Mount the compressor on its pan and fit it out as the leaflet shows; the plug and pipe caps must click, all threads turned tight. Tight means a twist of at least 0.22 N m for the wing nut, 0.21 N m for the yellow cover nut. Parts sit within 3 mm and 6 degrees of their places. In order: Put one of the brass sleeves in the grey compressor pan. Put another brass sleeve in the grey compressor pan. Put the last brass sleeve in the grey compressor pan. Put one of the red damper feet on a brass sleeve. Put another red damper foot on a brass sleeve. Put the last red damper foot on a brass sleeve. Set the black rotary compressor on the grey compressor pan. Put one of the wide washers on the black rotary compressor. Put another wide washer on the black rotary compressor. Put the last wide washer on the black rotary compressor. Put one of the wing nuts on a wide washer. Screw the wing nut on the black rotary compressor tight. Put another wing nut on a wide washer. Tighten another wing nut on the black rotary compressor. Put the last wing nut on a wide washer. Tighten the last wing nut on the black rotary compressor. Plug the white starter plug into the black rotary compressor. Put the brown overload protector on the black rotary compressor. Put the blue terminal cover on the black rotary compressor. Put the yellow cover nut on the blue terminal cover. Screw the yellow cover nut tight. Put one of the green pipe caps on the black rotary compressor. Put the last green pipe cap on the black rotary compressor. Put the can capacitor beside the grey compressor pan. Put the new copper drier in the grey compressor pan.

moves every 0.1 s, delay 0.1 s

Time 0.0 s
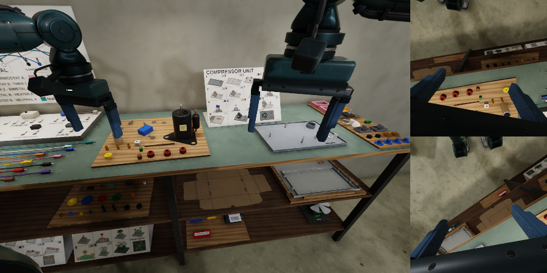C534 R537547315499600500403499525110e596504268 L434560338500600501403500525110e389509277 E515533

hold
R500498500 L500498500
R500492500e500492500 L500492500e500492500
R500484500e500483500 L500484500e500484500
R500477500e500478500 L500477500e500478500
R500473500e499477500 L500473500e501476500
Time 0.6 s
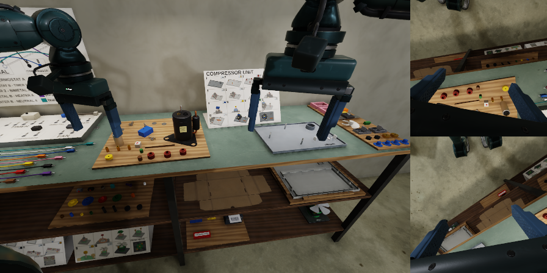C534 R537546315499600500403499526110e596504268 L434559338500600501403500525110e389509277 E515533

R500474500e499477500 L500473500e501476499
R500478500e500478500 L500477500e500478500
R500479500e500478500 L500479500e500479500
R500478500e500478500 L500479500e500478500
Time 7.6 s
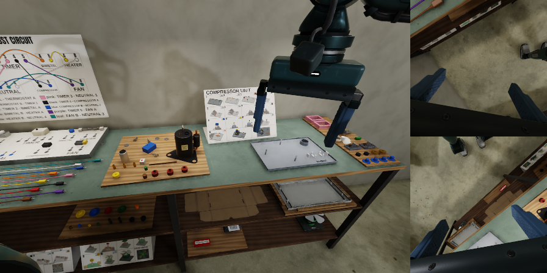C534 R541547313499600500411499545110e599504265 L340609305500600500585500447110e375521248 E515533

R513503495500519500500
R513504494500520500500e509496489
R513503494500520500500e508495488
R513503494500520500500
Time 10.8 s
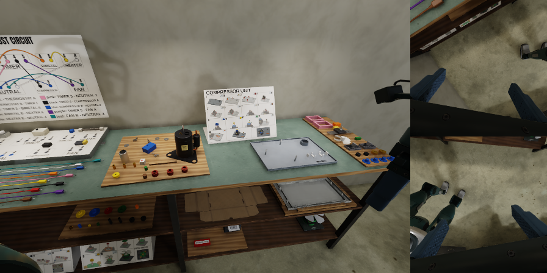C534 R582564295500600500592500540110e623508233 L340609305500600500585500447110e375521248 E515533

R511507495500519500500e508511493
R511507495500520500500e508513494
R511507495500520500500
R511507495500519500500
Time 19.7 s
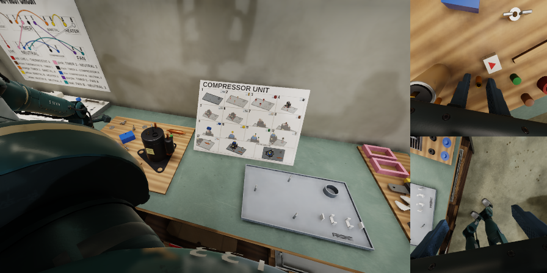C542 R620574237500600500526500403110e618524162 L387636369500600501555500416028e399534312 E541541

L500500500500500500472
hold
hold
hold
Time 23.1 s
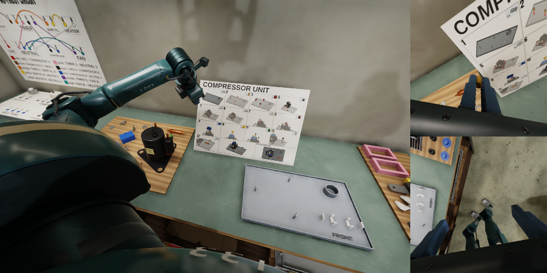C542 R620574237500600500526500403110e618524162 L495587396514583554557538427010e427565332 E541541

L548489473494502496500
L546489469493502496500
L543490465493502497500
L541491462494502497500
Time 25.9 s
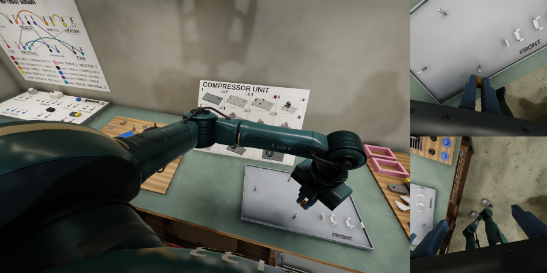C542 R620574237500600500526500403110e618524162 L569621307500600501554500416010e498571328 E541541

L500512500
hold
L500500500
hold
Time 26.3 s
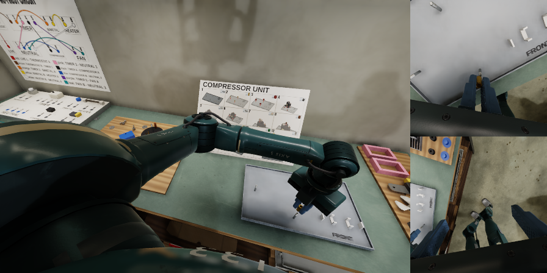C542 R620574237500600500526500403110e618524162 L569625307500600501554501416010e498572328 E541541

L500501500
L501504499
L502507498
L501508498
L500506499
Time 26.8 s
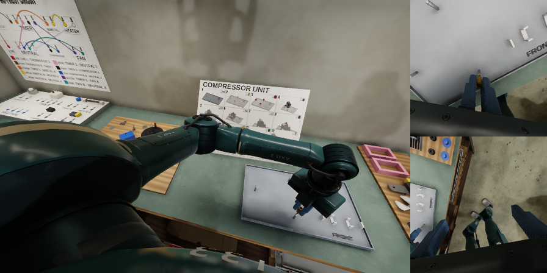C542 R620574237500600500526500403110e618524162 L570627306500600501554500416010e498573327 E541541

L500505500
L500505500
hold
hold
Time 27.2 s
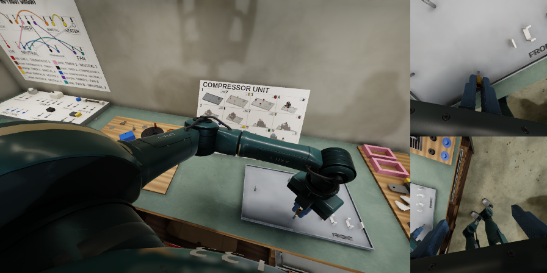C542 R620574237500600500526500403110e618524162 L570630306500600501554501416010e498574327 E541541

hold
L500505500
L500510500
L500513500
L500512500
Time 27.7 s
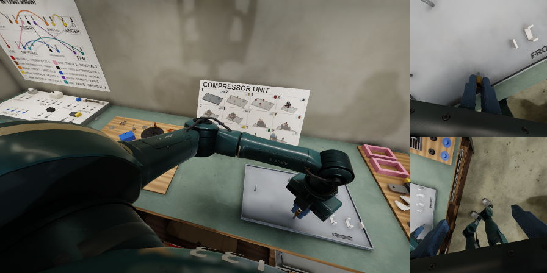C542 R620574237500600500526500403110e618524162 L570632306500600501554501416010e498575326 E541541

L500511500
L500510500500500500512
L500506500
hold
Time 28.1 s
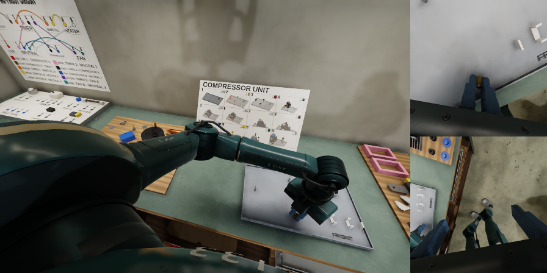C542 R620574237500600500526500403110e618524162 L569637306500600501554501416016e498577325 E541541

hold
L500499500
L500492500
L499482501
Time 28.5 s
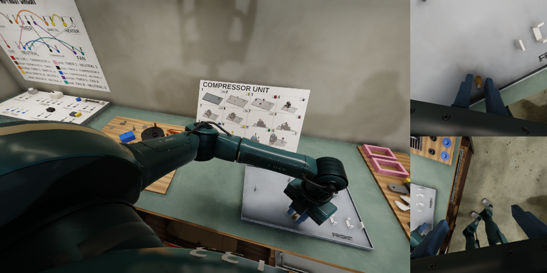C542 R620574237500600500526500403110e618524162 L570636306500600501554501416022e498576325 E541541

L496472502
L490467504
L475472509500499500500
L460481515500498500506
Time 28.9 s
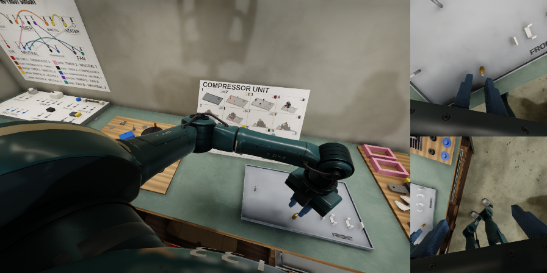C542 R620574237500600500526500403110e618524162 L564624308500600501554501416022e493572330 E541541

L451489518500497500500
L448493518500497501500
L448495518500497501500
L449495518499497501500
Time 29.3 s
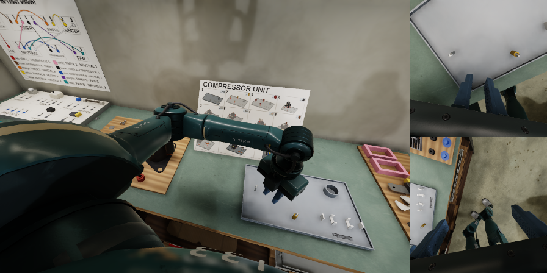C542 R620574237500600500526500403110e618524162 L544620315501600501558501418022e473570338 E541541

L448495518499497501500
L449495518500497501500
L449495518500497500500
L449495518500497500500
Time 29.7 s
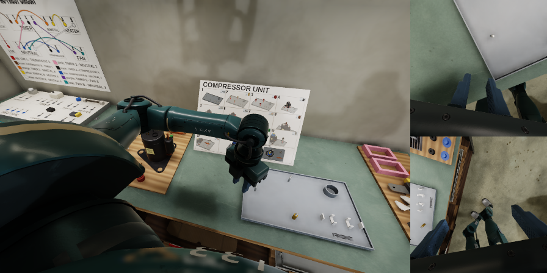C542 R620574237500600500526500403110e618524162 L525618321500600501561501421028e455567339 E541541

L448496518
L449496518500498501500
L449496519500497501500
L449497519500497501500
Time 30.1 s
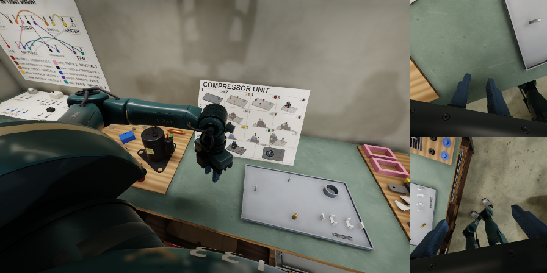C542 R620574237500600500526500403110e618524162 L500615330500600501564501423028e425558333 E541541

L449498518500497500500
L449499518499497500500
L448499518500497501500
L449499519500497501500
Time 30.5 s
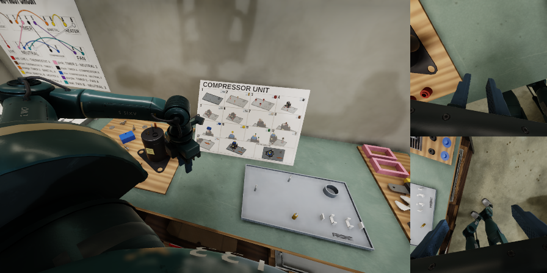C542 R620574237500600500526500403110e618524162 L478615337500600501567501426028e407546321 E541541

L449500518500497500500
L449501518500497500500
L449502518500497500500e482479471
L449502519500497500500e486483474
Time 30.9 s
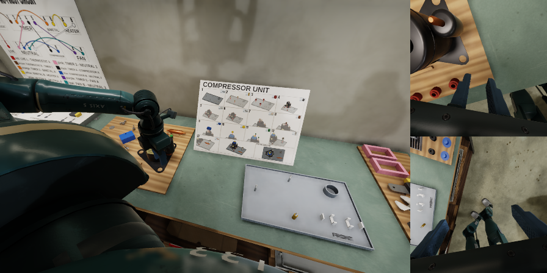C542 R620574237500600500526500403110e618524162 L456615344500600501570500429028e396534307 E541541

L449502519500497500500e488484476
L448503518e491487480
L449504518500498501500
L449504519500497501500
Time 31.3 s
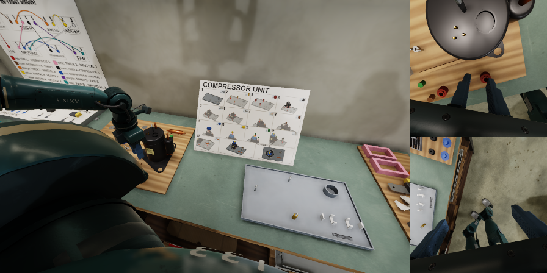C542 R620574237500600500526500403110e618524162 L435616352500600501573500432028e392529299 E541541

L449505518500497501500
L449505518500497500500
L449505519500497500500
L449505519500497500500e499506500
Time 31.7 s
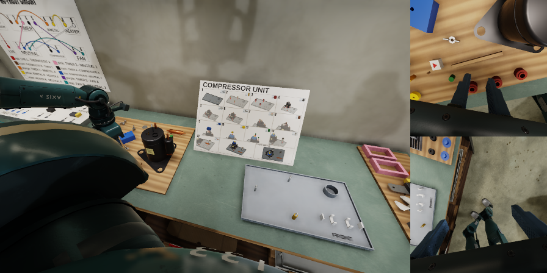C542 R620574237500600500526500403110e618524162 L416618358500600501576500435028e392528297 E541541

L449506518500497501500e500508503
L449505518500497501500e501510506
L450505518
L451506518501498500500
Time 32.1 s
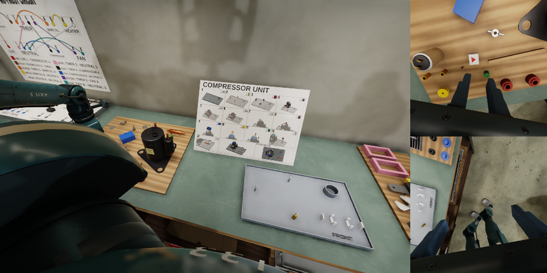C542 R620574237500600500526500403110e618524162 L391620366500600500578500438028e392532299 E541541

L457507516501497500500
L466508513
L480512507500499501500
L491515503
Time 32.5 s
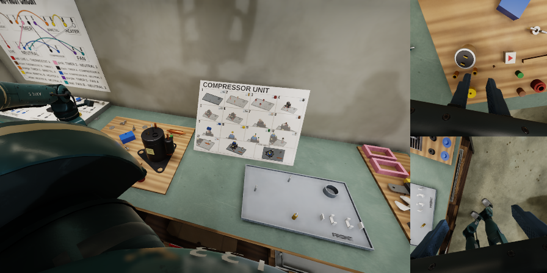C542 R620574237500600500526500403110e618524162 L377623371501600501580500440028e394536304 E541541

L498511500
hold
hold
L500500500
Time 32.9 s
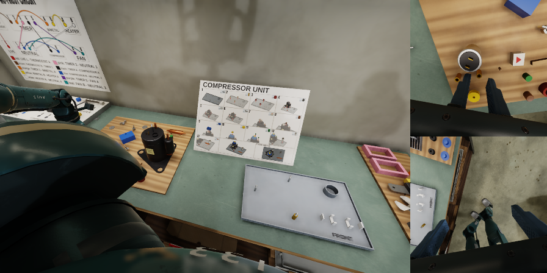C542 R620574237500600500526500403110e618524162 L376627371500600501580501440028e396538307 E541541

L500501500
L500508499
L500515498
L500518498
L500518499
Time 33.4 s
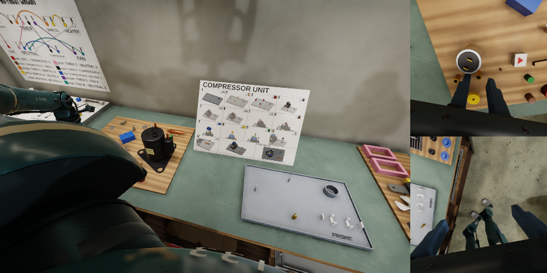C542 R620574237500600500526500403110e618524162 L376631371500600501580501440028e397540309 E541541

L500515500
L500511500
L500505500
hold
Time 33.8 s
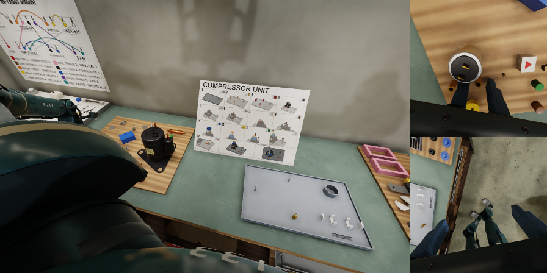C542 R620574237500600500526500403110e618524162 L376636371500600501580501440028e398541311 E541541

hold
L500500500500500500472
hold
hold
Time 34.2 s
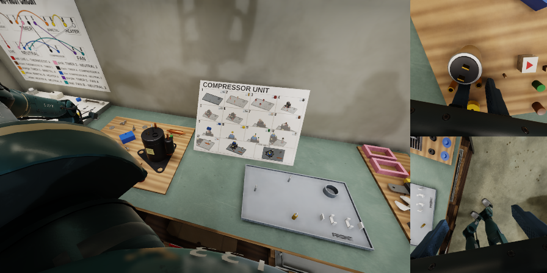C542 R620574237500600500526500403110e618524162 L376636371500600501580501440021e398541311 E541541

hold
hold
hold
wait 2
L500491500
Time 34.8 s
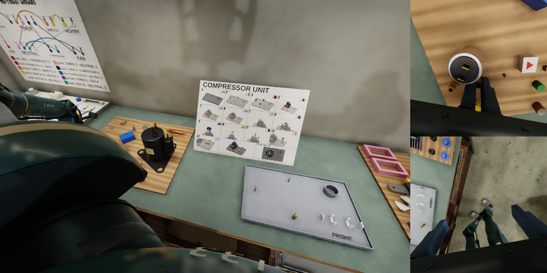C542 R620574237500600500526500403110e618524162 L376636371500600501580501440009e398541311 E541541

L501481500
L504471499
L511467496e488487480
L525472491
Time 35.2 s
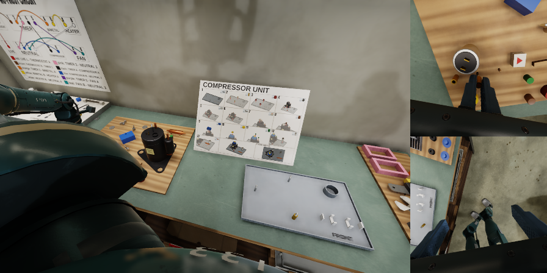C542 R620574237500600500526500403110e618524162 L378626370500600501580501440009e395537305 E541541

L540481486
L549489482
L552492481500501499500
L552494481
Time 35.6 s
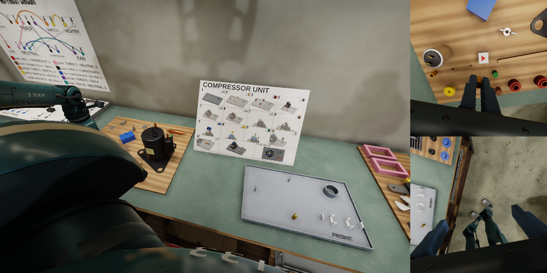C542 R620574237500600500526500403110e618524162 L394620365499600501580501440009e392531299 E541541

L552495482499501499500e499494495
L551495482499501500500e500499499
L552494482
L552494481500501499500
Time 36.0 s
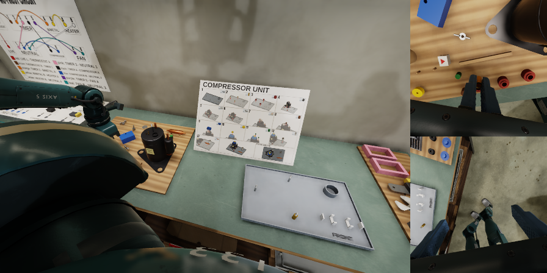C542 R620574237500600500526500403110e618524162 L419617356499600501579501439009e392528296 E541541

L552495482
L552495483
L552496484499501500500
L552496485
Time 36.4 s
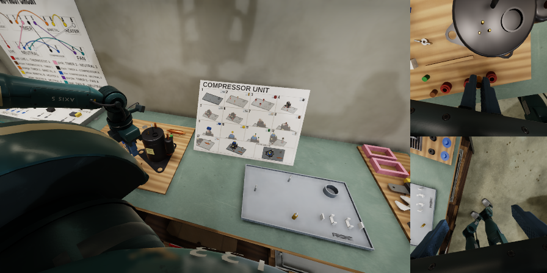C542 R620574237500600500526500403110e618524162 L441615350500600501578501438009e394529301 E541541

L552497486
L553498486500501500500
L553498487
L554498489500501499500
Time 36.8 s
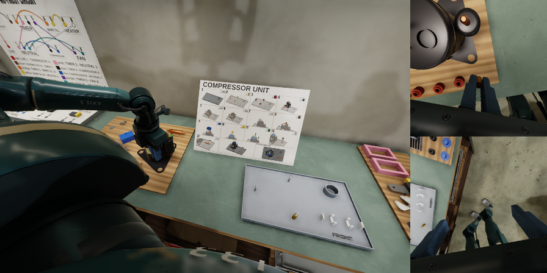C542 R620574237500600500526500403110e618524162 L464614344499600501578501437009e400538312 E541541

L554499491
L554500492
L554500493500501500500
L554501493e545527530
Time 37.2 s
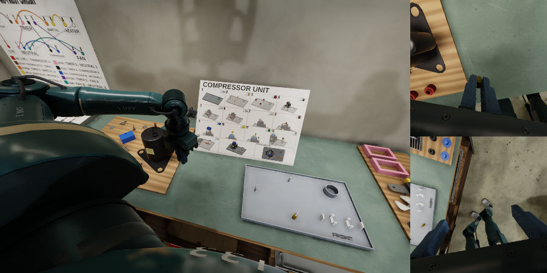C542 R620574237500600500526500403110e618524162 L483614341500600500577500436009e409548323 E541541

L555502494
L555502496
L554503496500501500500
L554503497
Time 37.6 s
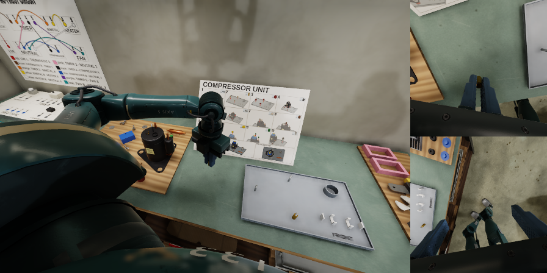C542 R620574237500600500526500403110e618524162 L507615339500600500577500436009e430559335 E541541

L554504498500501499500
L555505499500501499500
L554505500
L554505500501501500500
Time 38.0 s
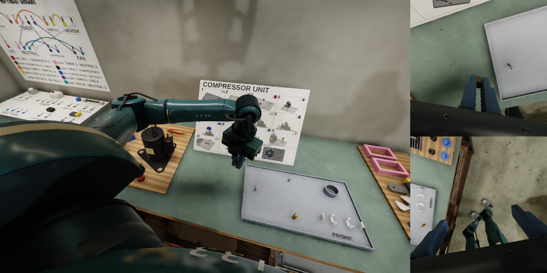C542 R620574237500600500526500403110e618524162 L532617339500600499576500434009e458567340 E541541

L555505500
L555505500501501499500
L554505501500501499500
L554505501500501499500
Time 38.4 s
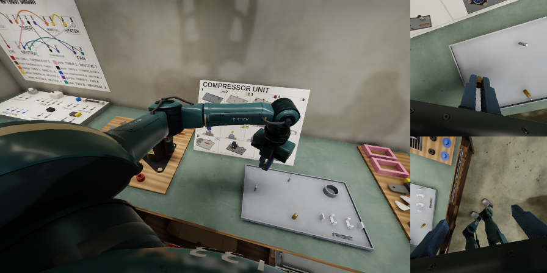C542 R620574237500600500526500403110e618524162 L555619340499600500575500434009e481568337 E541541

L553505500
L546506500501501499500
L537509501
L522513502
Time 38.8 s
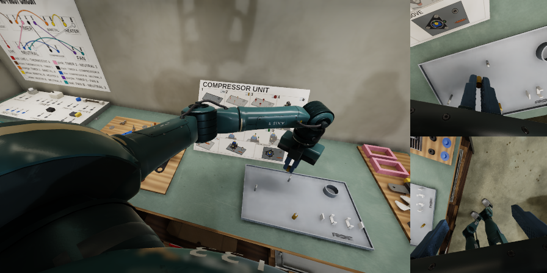C542 R620574237500600500526500403110e618524162 L575622340499600500574500433009e501566328 E541541

L509515501
L501511501
hold
L500501501
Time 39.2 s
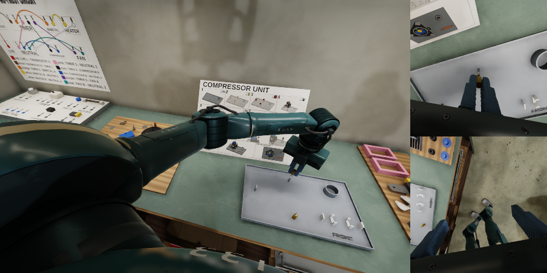C542 R620574237500600500526500403110e618524162 L577626340500600500574500433009e504567326 E541541

hold
hold
L500503500
L500507500
L500507500
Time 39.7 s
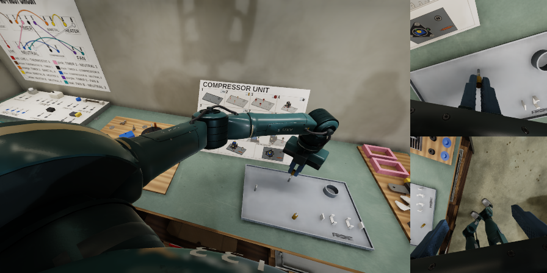C542 R620574237500600500526500403110e618524162 L577627340500600500574500433009e504568326 E541541

L500506501
L500505501
L500504500
L500504500500500501500
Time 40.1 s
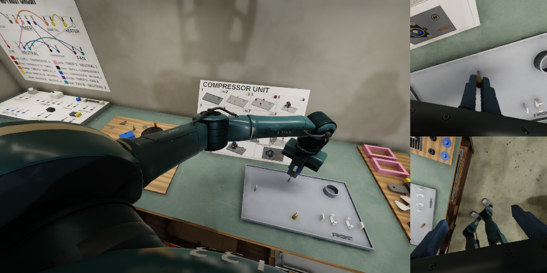C542 R620574237500600500526500403110e618524162 L577629340500600500574500433009e504568325 E541541

hold
hold
hold
hold
L500504500
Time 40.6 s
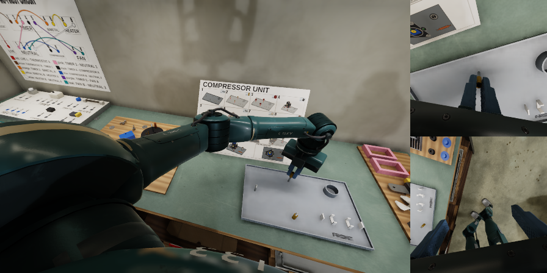C542 R620574237500600500526500403110e618524162 L577630340499600500574501433009e505568325 E541541

L500509500
L500513500
L500513500
L500517500
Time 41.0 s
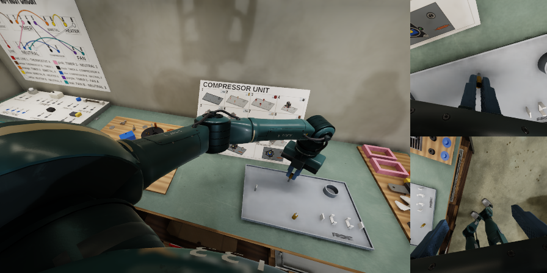C542 R620574237500600500526500403110e619524162 L578632340500600500574501433009e505569325 E541541

L499520500499500500512
L500508500
L500501499
hold
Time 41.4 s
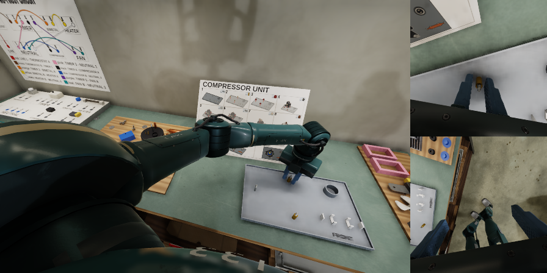C542 R620574237500600500526500403110e618524162 L577637340500600500574500433021e505571323 E541541

L500499501
L500491500
L499481500
L496471500
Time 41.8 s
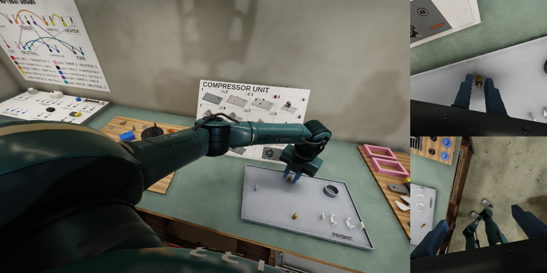C542 R620574237500600500526500403110e618524162 L577633340500600500574500433021e505570324 E541541

L488468501
L473472501
L457482501500500500506
L447489501500499500500
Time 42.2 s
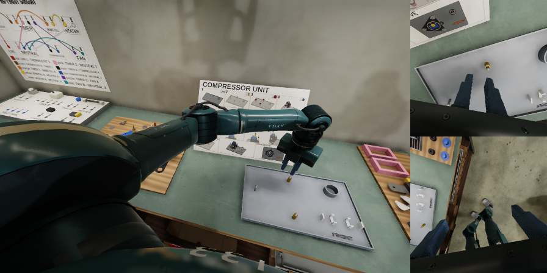C542 R620574237500600500526500403110e618524162 L567622340500600500574500433027e492567333 E541541

L445493501
L445495500
L445496500499499501500
L445496500
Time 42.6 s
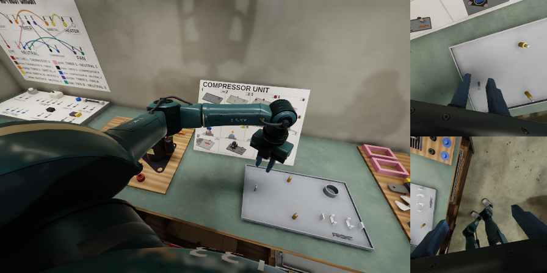C542 R620574237500600500526500403110e618524162 L544619340500600501575500434027e469567339 E541541

L444495501
L445495501500499501500
L445496501
L445496501
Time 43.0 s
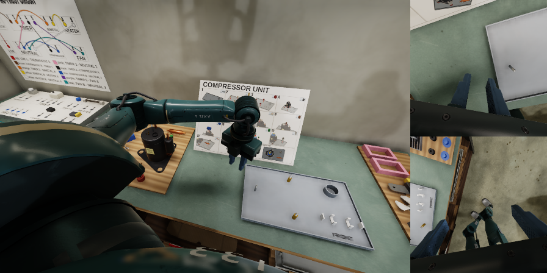C542 R620574237500600500526500403110e618524162 L524617340500600501576501435027e452566339 E541541

L445496502499499500500
L445496503
L445497504
L446498505
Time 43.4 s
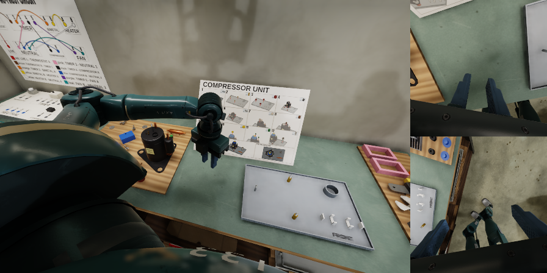C542 R620574237500600500526500403110e618524162 L498615341500600501576500435027e423557332 E541541

L446498506500499501500
L446498507
L445499507
L446500508499499500500
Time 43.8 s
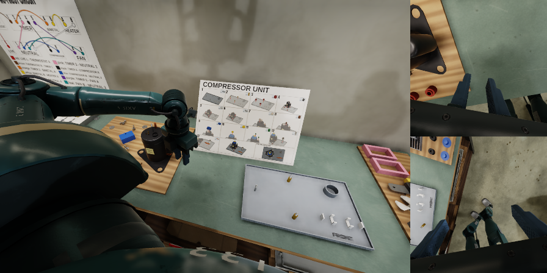C542 R620574237500600500526500403110e618524162 L475614343500600501577501436027e405545319 E541541

L446500509
L446501511
L446502512500499501500e482478470
L447502513
